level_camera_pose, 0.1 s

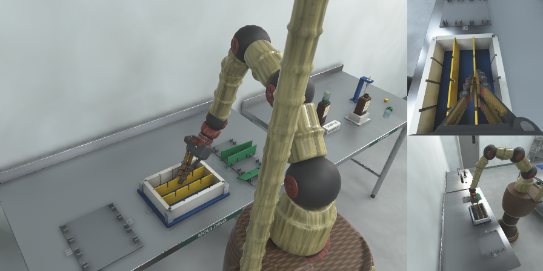R -30 992 1054, -47 81 -36, -61 0 79, 3. Base. Camera 1052, 4 59 81, 100 -6 0
R493748514453581464439500579003 B500500500

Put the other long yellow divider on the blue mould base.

R493748513454581464439500579019
